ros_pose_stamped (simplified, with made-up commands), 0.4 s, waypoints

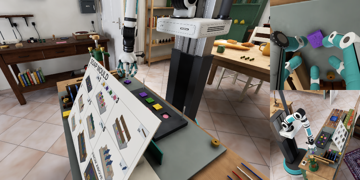R 428 -39 79, 6 -10 -99, 88 47 0, 52, tips 0 -34 147, 32 -10 147, 20 28 147, -20 28 146, -32 -10 146. Base. Camera 782 674 441, -43 -74 -52, -86 50 0
pose: {position: {x: 0.4284, y: -0.0389, z: 0.0793}, orientation: {x: 0.514, y: 0.856, z: -0.028, w: 0.049}}
gripper: {position: 0.0520}
thumb: {thumb_x: 0.0000, thumb_y: -0.0338, thumb_z: 0.1468}
index: {index_x: 0.0321, index_y: -0.0103, index_z: 0.1466}
middle: {middle_x: 0.0201, middle_y: 0.0275, middle_z: 0.1466}
ring: {ring_x: -0.0201, ring_y: 0.0275, ring_z: 0.1464}
little: {little_x: -0.0318, little_y: -0.0105, little_z: 0.1462}
base: {forward: 0.0000, left: 0.0000, turn_left: 0.000}

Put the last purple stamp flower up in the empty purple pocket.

pose: {position: {x: 0.4282, y: -0.0385, z: 0.0753}, orientation: {x: 0.571, y: 0.821, z: -0.001, w: 0.005}}
gripper: {position: 0.0522}
thumb: {thumb_x: 0.0000, thumb_y: -0.0335, thumb_z: 0.1468}
index: {index_x: 0.0319, index_y: -0.0101, index_z: 0.1467}
middle: {middle_x: 0.0203, middle_y: 0.0276, middle_z: 0.1465}
ring: {ring_x: -0.0193, ring_y: 0.0268, ring_z: 0.1464}
little: {little_x: -0.0319, little_y: -0.0104, little_z: 0.1461}
base: {forward: 0.0002, left: -0.0001, turn_left: 0.000}
